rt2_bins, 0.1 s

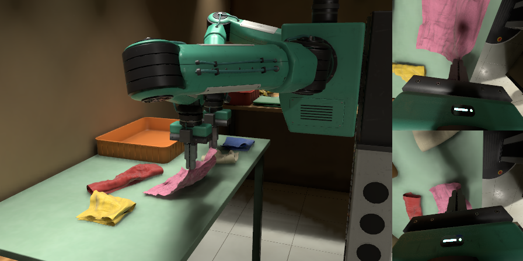R 378 34 115, 0 1 -100, -100 0 0, 2. L 377 232 113, 1 1 -100, -100 0 -1, 2. Base. Camera -22 1191 489, 36 -90 -26, -93 -37 -1

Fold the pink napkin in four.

0 128 127 128 128 128 128 247 128 129 128 128 128 128 247 128 128 128
